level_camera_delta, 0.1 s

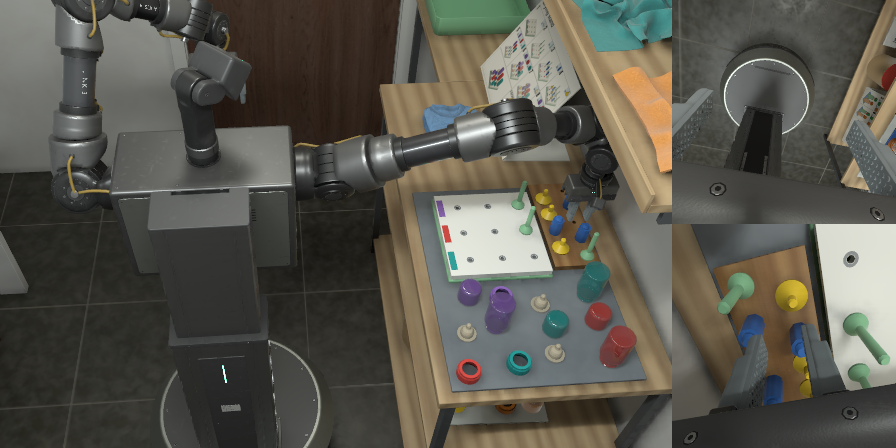R 606 1306 1142, -1 100 0, -100 -1 -8, 30. L -261 1172 1384, 0 100 0, 100 0 9, 110. Base. Camera 1458, 2 76 64, 100 -2 0

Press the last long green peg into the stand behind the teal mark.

R541514478500500499500 L499500500 B500500500
